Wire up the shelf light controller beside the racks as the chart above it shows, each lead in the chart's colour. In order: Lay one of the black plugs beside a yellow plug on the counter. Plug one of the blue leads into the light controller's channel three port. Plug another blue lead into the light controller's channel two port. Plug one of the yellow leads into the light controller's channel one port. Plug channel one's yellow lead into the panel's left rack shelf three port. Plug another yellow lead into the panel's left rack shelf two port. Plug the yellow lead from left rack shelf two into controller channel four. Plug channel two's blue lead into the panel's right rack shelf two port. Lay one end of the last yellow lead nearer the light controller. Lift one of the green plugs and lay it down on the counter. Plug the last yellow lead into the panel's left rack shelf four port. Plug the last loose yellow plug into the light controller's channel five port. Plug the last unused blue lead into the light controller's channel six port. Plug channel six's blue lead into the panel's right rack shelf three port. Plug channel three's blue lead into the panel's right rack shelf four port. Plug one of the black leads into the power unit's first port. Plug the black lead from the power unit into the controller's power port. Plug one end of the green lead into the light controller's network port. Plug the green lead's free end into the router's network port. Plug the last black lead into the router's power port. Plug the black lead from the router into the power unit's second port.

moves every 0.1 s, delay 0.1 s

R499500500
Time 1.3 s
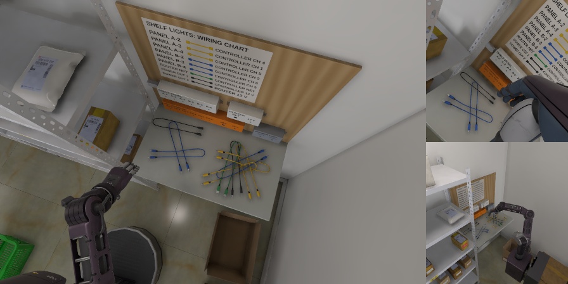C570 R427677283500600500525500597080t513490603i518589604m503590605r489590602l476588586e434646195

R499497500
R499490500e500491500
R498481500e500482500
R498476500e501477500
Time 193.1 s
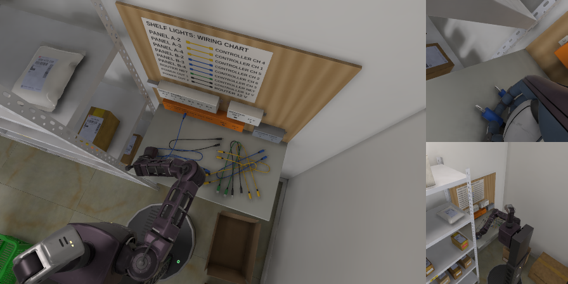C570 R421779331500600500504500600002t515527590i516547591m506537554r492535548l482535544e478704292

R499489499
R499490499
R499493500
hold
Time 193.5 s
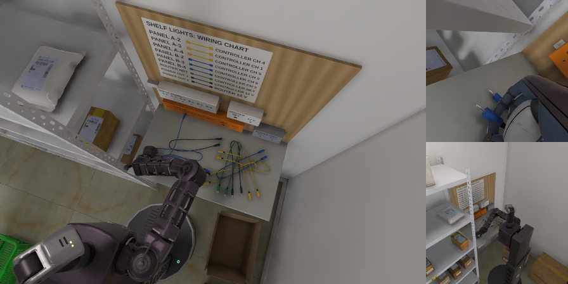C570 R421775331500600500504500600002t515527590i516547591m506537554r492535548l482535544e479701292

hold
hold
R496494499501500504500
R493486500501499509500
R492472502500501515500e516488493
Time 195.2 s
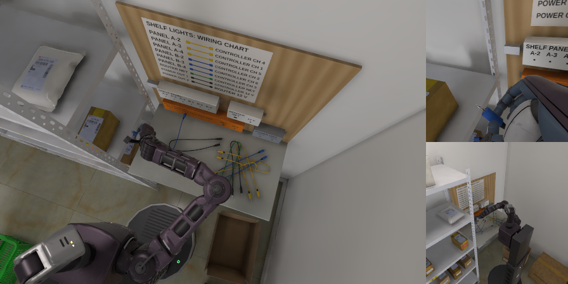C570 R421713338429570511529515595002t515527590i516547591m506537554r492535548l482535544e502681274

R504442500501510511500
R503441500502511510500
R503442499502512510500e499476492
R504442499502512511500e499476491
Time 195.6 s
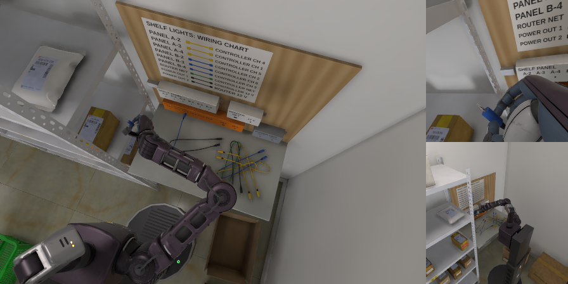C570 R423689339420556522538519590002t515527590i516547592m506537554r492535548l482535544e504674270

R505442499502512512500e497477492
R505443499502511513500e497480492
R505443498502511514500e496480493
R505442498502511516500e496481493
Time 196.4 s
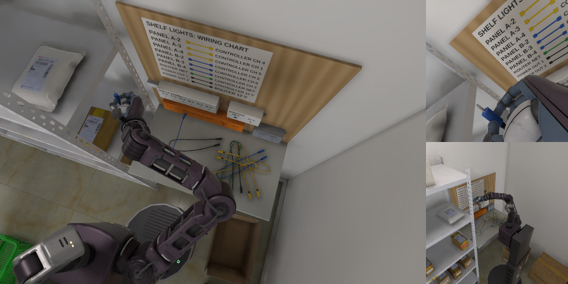C570 R428643339417521551555533577002t515527590i516547592m506537554r492535548l482535544e501657264

R506445498502508520500e491482495
R505452498502506518500
R504461497502505515500
R501478498501503509500
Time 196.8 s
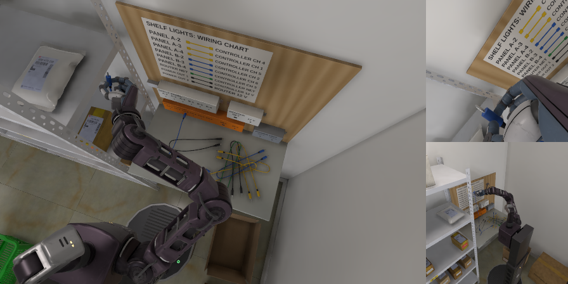C570 R432620338420498560553545572002t515527590i516547592m506537554r492535548l482535544e497651263

hold
hold
hold
hold
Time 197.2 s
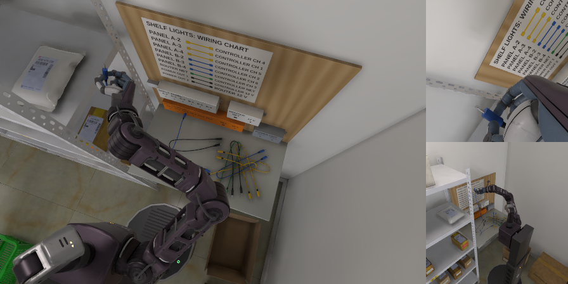C570 R432615338422491562551548571002t515527590i516547592m506537554r492535548l482535544e496649263

hold
hold
hold
hold
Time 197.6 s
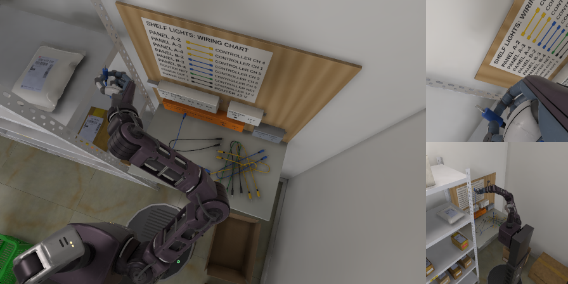C570 R432615338422491562551548571002t515527590i516547592m506537554r492535548l482535544e496649263

hold
hold
hold
hold
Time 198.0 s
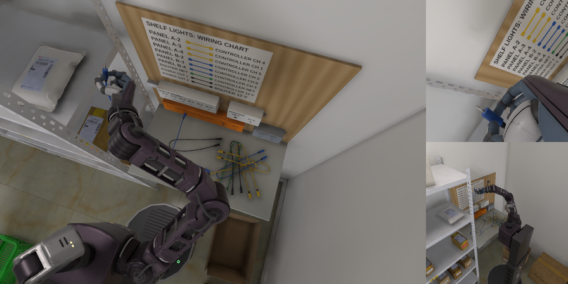C570 R432615338422491562551548571002t515527590i516547592m506537554r492535548l482535544e496649263

hold
hold
hold
hold
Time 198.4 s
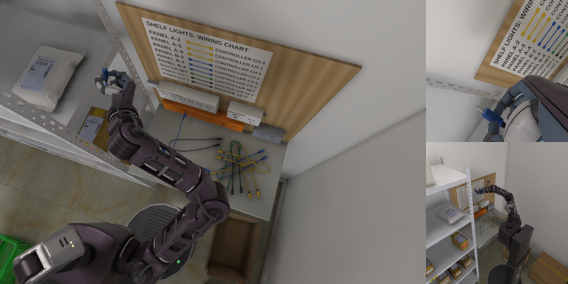C570 R432615338422491562551548571002t515527590i516547592m506537554r492535548l482535544e496649263

hold
hold
hold
hold
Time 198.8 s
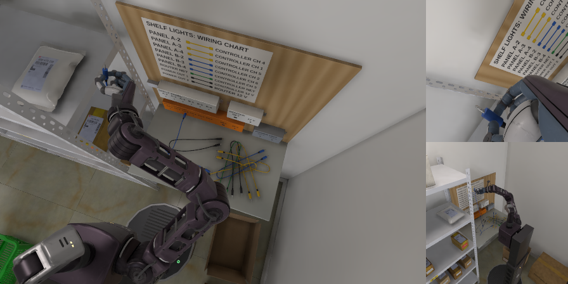C570 R432615338422491562551548571002t515527590i516547592m506537554r492535548l482535544e496649263

hold
hold
hold
hold
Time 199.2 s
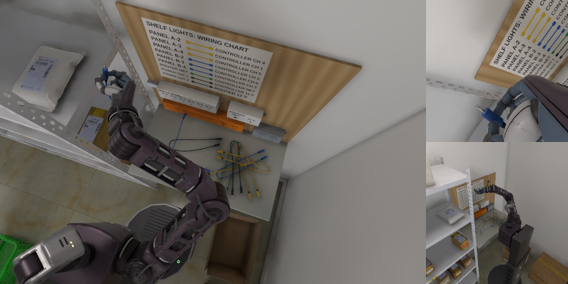C570 R432615338422491562551548571002t515527590i516547592m506537554r492535548l482535544e496649263

hold
hold
hold
hold
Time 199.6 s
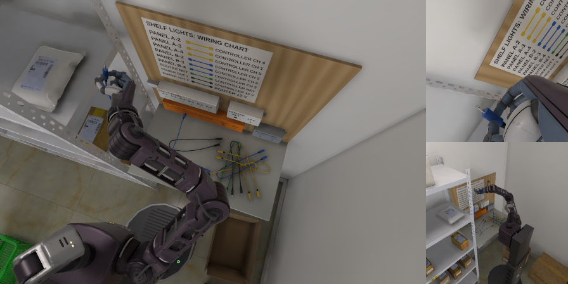C570 R432615338422491562551548571002t515527590i516547592m506537554r492535548l482535544e496649263

hold
hold
hold
hold
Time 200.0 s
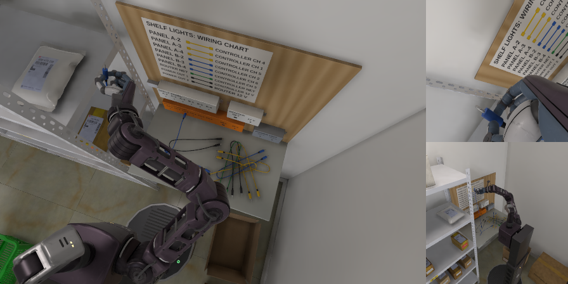C570 R432615338422491562551548571002t515527590i516547592m506537554r492535548l482535544e496649263

hold
hold
hold
hold
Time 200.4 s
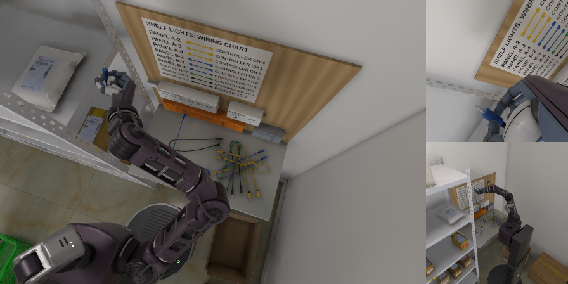C570 R432615338422491562551548571002t515527590i516547592m506537554r492535548l482535544e496649263

hold
hold
hold
hold
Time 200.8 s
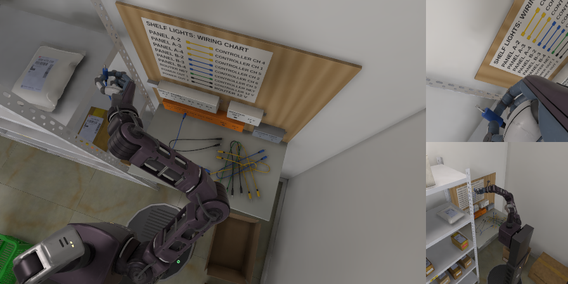C570 R432615338422491562551548571002t515527590i516547592m506537554r492535548l482535544e496649263

hold
hold
hold
hold
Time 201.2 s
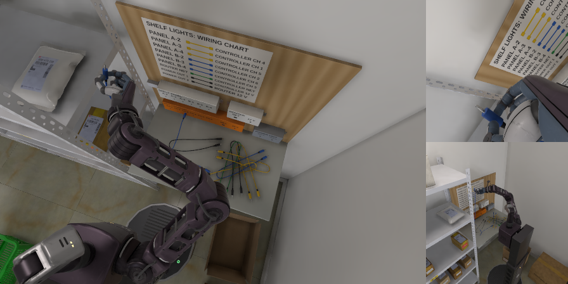C570 R432615338422491562551548571002t515527590i516547592m506537554r492535548l482535544e496649263

hold
hold
hold
hold
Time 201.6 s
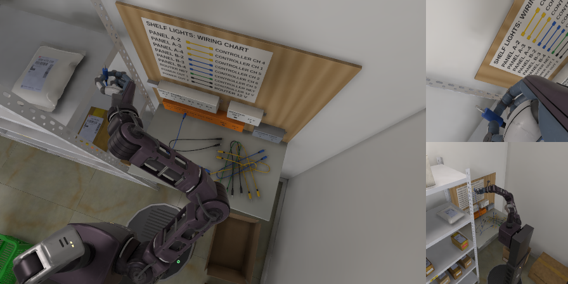C570 R432615338422491562551548571002t515527590i516547592m506537554r492535548l482535544e496649263

hold
hold
Rt502504498i500497498
hold
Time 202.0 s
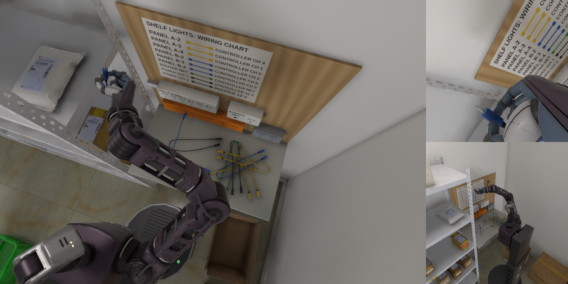C570 R432615338422491562551548571002t515527590i516547592m506537554r492535548l482535544e496649263

hold
hold
hold
hold
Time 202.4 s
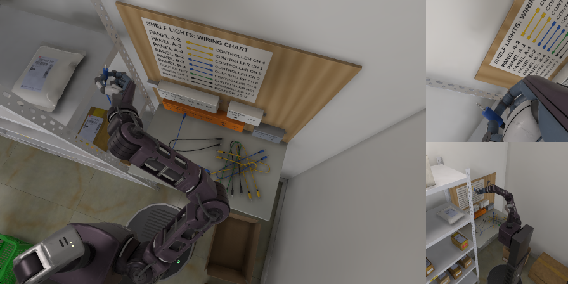C570 R432615338422491562551548571002t516527590i516547591m506537554r492535548l482535544e496649263

hold
hold
hold
hold
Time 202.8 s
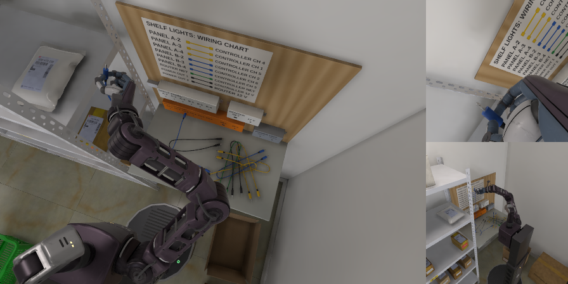C570 R432615338422491562551548571002t516527590i516547591m506537554r492535548l482535544e496649263

hold
hold
hold
hold
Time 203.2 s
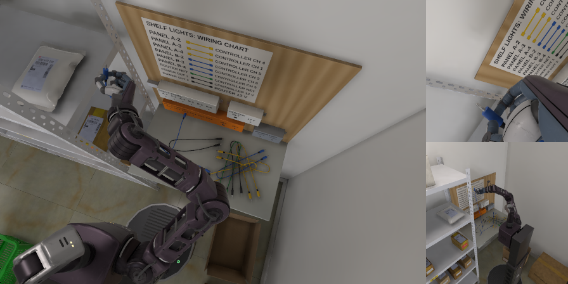C570 R432615338422491562551548571002t516527590i516547591m506537554r492535548l482535544e496649263

hold
hold
hold
hold
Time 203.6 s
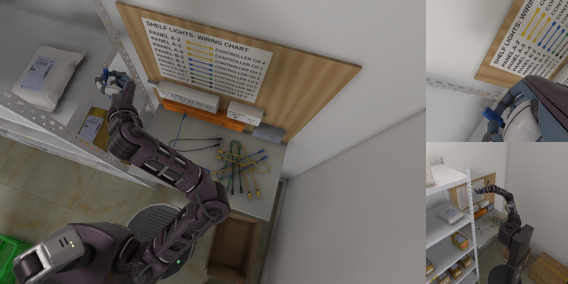C570 R432615338422491562551548571002t516527590i516547591m506537554r492535548l482535544e496649263

hold
Rt500504499
hold
hold
